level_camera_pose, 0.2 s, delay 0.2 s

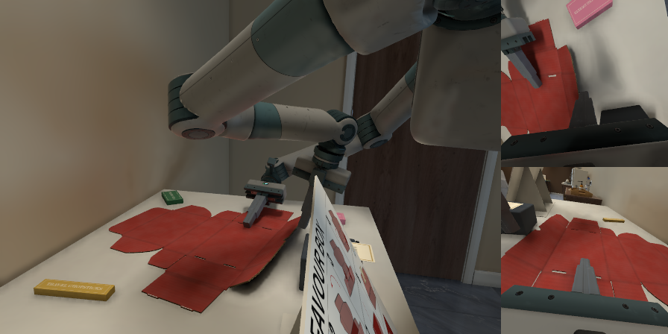R -1 374 869, -39 42 -82, -90 -1 43, 0. L 143 325 760, -23 97 12, 88 26 -41, 0. Base. Camera 393, 0 23 97, 100 -2 0
R500594467461542418410499543000 L536581440477597512588526459000 B500500500

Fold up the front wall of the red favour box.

R501599467462547420409500543000 L540591438462591518582542461001
